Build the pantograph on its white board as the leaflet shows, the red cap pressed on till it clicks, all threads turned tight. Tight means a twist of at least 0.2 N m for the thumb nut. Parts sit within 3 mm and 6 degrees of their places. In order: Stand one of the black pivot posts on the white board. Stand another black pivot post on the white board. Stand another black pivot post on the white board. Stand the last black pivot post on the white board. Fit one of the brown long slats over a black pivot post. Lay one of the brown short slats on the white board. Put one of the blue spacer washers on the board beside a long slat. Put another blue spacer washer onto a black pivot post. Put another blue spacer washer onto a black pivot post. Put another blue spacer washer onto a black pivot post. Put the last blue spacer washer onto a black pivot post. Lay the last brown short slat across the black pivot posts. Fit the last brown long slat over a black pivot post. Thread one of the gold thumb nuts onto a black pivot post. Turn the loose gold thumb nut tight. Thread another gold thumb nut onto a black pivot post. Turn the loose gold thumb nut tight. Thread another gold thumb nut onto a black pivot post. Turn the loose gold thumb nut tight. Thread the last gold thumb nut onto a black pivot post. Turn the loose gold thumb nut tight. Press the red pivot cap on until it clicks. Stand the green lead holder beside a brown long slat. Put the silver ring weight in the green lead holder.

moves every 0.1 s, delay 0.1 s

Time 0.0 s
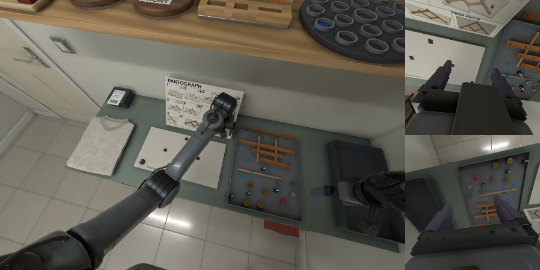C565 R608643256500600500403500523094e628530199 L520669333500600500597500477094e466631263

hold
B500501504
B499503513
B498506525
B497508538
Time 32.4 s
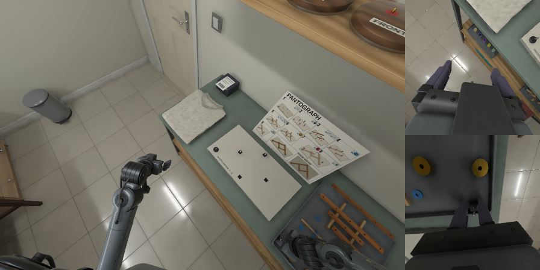C565 R590715217500600500429500429026e634589188 L447679302509588546598502478094e426648189

hold
R500500501500500500492
hold
R500500500500500500492
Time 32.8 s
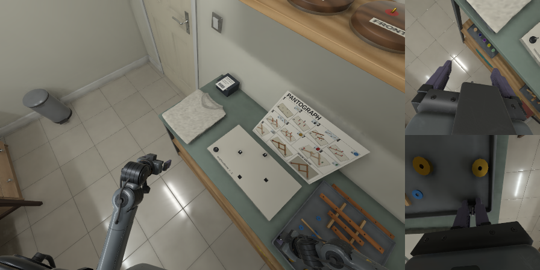C565 R590715217500600500429500429017e634589188 L447679302509588546598502478094e426648189

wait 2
R500490500
R500479501
R499469503500501500500
R496464507
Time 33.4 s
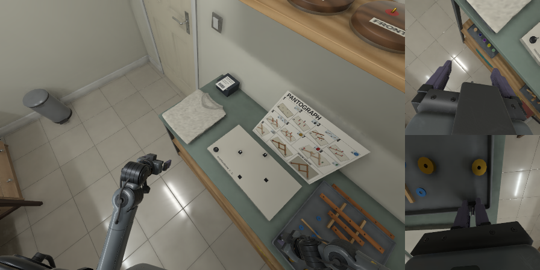C565 R590710217500600500429500429017e635586186 L447679302509588546598502478094e426648189

R489469520500501500500
R482479533499502500500
R476489542499502500500e498521542
R475496544e494523550
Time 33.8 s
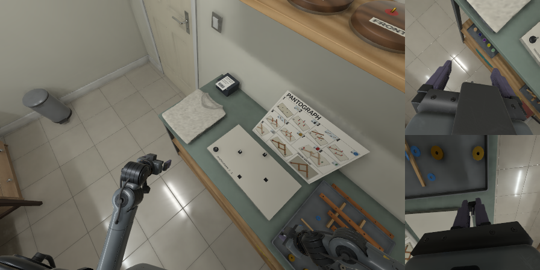C565 R585697226500600500428500431017e635584188 L447679302509588546598502478094e426648189

R476499544500501499500
R475500544500502500500
R475500544500502500500
R475500544500502500500
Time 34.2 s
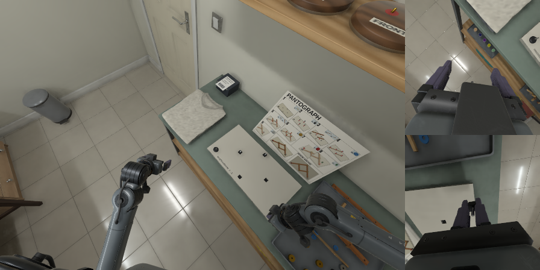C565 R574696245500600500426500433017e631594209 L447679302509588546598502478094e426648189

R475500544
R475500544500501500500
R476500544500502500500
R476500543e474504539
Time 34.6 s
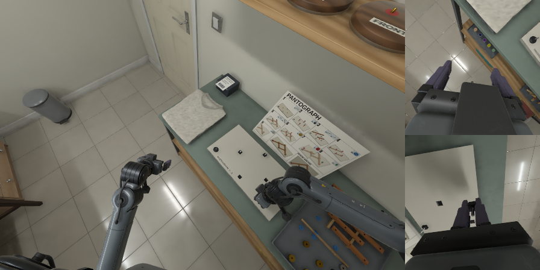C565 R563696265500600500424500434017e622601229 L447679302508588546598502478094e426648189

R477502541501501500500e474495540
R479504537501502500500e474495535
R484506529
R488508521500501500500
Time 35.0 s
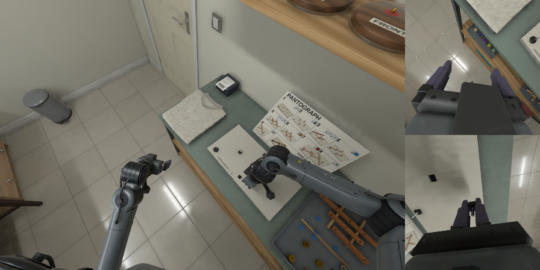C565 R553697283500600500423500437017e610601245 L447679302508588546598502478094e426648189

R493509512
R498507505
R500504501
hold
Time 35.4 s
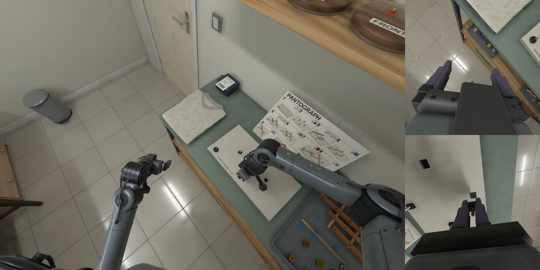C565 R550700289500600500422500437017e605603250 L447679302509588546598502478094e426648189

hold
hold
hold
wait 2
R502515498499500494500
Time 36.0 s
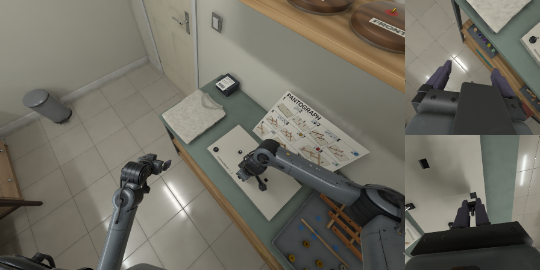C565 R550701289500600500422500437017e604603250 L447679302509588546598502478094e426648189

R504529497499500489500
R502526497499500488500
R501516499499500490500
R500508501
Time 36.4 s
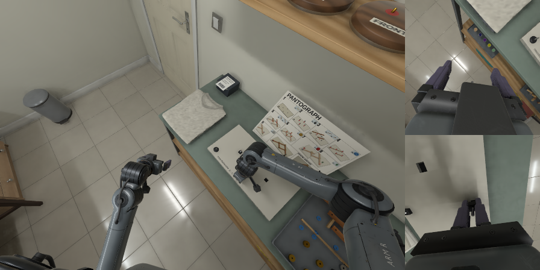C565 R551710288514599498423510437017e597607253 L447679302508588546598502478094e426648189

R499504500500500498500
R497502499
R495501500500500501500
R497501500500500504500
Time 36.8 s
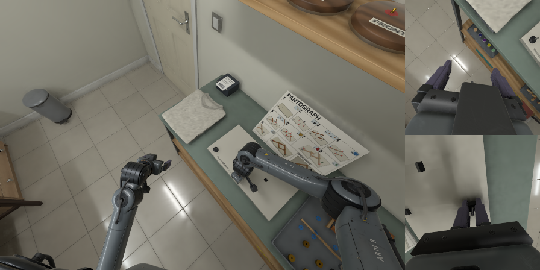C565 R549712288517598498423512437017e592609255 L447679302509588546598502478094e426648189

R501502500501500508500
R502503500501500511500
R502503500502500512500
R502503501501500508500
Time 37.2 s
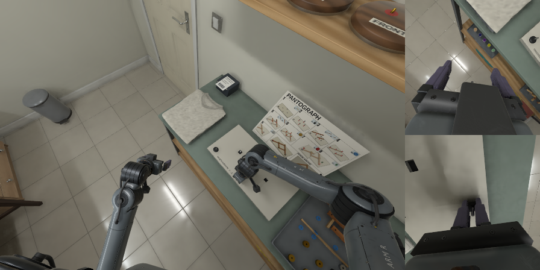C565 R550713288505600499422503437017e598609251 L447679302509588546598502478094e426648189

R502503500
hold
hold
hold
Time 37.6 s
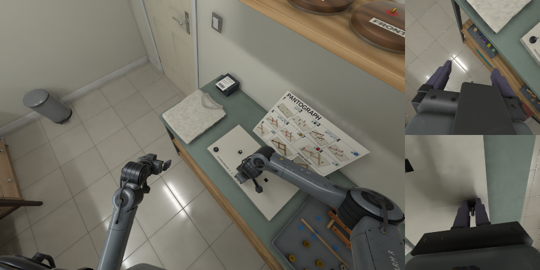C565 R550713288500600500422500437017e601609248 L447679302509588546598502478094e426648189

R501503501500500500510
R502503501500500500509
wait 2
R503503502
hold
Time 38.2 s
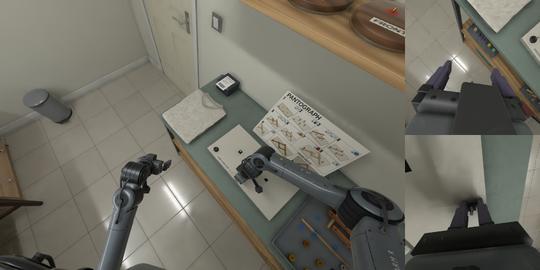C565 R549713287499600499422499437025e602609248 L447679302509588546598502478094e426648189

hold
hold
R504493503
R505481502501501499500
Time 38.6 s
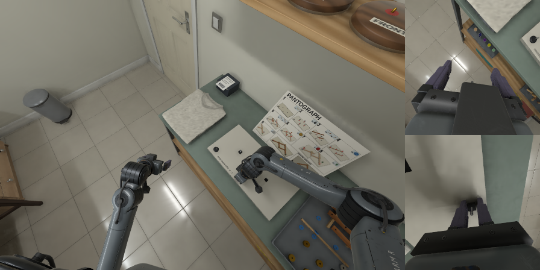C565 R549713288499600499422499437026e601609248 L447679302509588546598502478094e426648189

R504468498e512482501
R506463492500501500500
R517470481
R529481468499501500500
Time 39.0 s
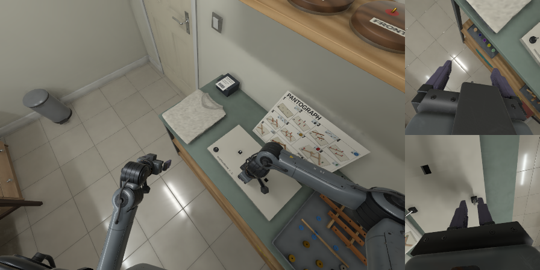C565 R552699286500600501421500438026e607602248 L447679302509588546598502478094e427648189

R535491461499502500500
R535498460
R534500460500501500500
R535500460500501500500
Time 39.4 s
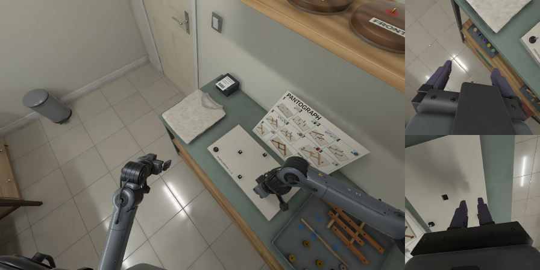C565 R567696269500600500420500440026e621598233 L447679302509588546598502478094e427648189

R536500461500502500500
R536501460
R535501460500501500500
R535500460500501500500
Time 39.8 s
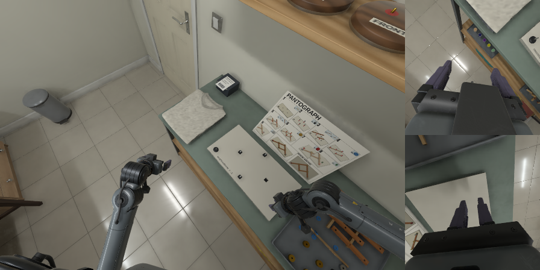C565 R583696251500600500419500442026e631592211 L447679302509588546598502478094e427648189

R535500461500502500500
R535500461
R535500461500501500500
R535500461500501500500
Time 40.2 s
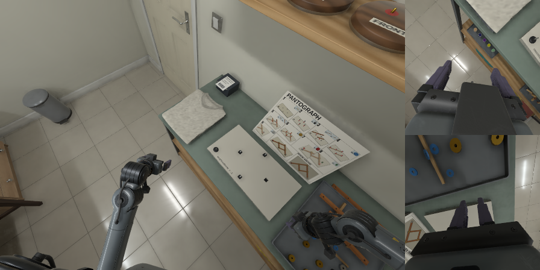C565 R599696234500600500418500443026e636582190 L447679302509588546598502478094e427648189

R535500461500502500500
R536500460
R536500460500501500500
R536500461500501500500e492481470
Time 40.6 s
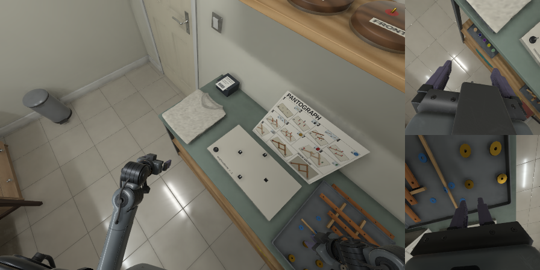C565 R615696216500600500416500445026e635570173 L447679302509588546598502478094e427648189

R535500461500502500500
R534501462
R533503462500501500500
R530505467500501500500
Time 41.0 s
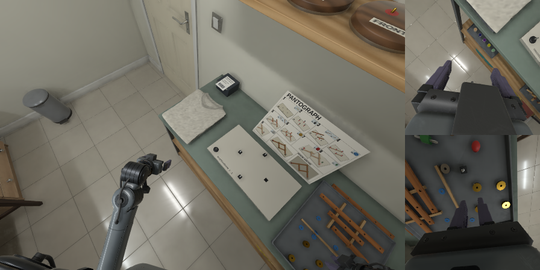C565 R630696199500600500415500447026e631562162 L447679302509588546598502478094e427648189

R523509474500501500500
R516512482500501500500
R508511490
R503508497500501499500
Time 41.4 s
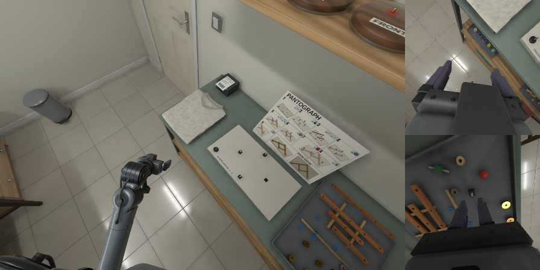C565 R639700189499600500414500448026e630561161 L447679302509588546598502478094e426648189

R501504499
hold
hold
hold
hold
